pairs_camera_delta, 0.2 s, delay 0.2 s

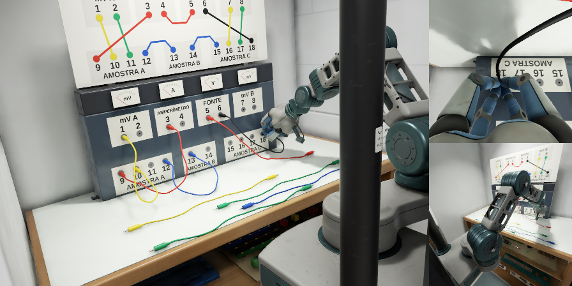R 204 -42 1321, -36 39 84, -87 -46 -16, 4, tips 0 -13 156, 13 0 157, 0 10 159, -7 0 160. Base. Camera 441, -10 -95 -28

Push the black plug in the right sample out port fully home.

position x=-6 y=-3 z=+8 rotation rx=+0.2 ry=-0.1 rz=+0.1 grip=-4 thumb thumb_x=+0 thumb_y=+21 thumb_z=-13 index index_x=-33 index_y=+0 index_z=-24 middle middle_x=+0 middle_y=-39 middle_z=-30 ring ring_x=+40 ring_y=+0 ring_z=-31 | base forward=+0 left=+0 turn_left=+0.0
